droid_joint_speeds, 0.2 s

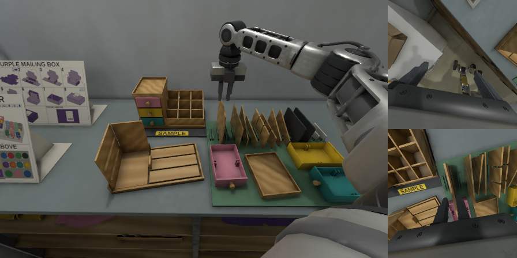R joints 90 55 -82 70 87 -97 44, 518 -403 1044, 0 0 -100, -50 -87 0, 19. L joints 105 67 -80 102 101 -112 38, 401 339 1158, 0 0 -100, 0 -100 0, 110. Torso joints 466. Base. Head -30 41. Camera 113 -42 1347, 65 -37 -66, -49 -87 0

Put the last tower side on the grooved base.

[-0.12, 0.00, -0.01, 0.01, -0.03, 0.12, 0.00, 0.82, 0.00, -0.01, 0.00, 0.00, 0.00, 0.00, 0.00, 0.00, 0.000, 0.000, 0.000, 0.00, 0.00, 0.00]
